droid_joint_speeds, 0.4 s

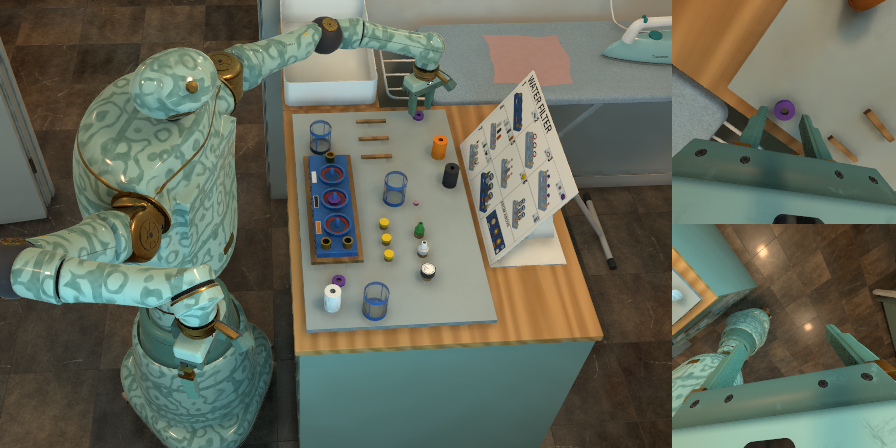R joints 27 129 -10 112 164 -109 46, 306 -456 1232, 1 0 -100, 0 -100 0, 110. L joints 92 62 -108 42 131 -89 -36, 478 633 930, -1 0 -100, -64 -77 0, 45. Torso joints 353. Base. Camera 673 -1069 2427, -15 62 -77, 96 27 3

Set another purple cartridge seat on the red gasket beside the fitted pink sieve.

[0.00, 0.00, 0.00, 0.00, 0.00, 0.00, 0.00, 0.00, -0.04, -0.02, 0.01, -0.04, 0.01, 0.03, -0.03, 0.59, 0.000, 0.000, 0.000, 0.000]
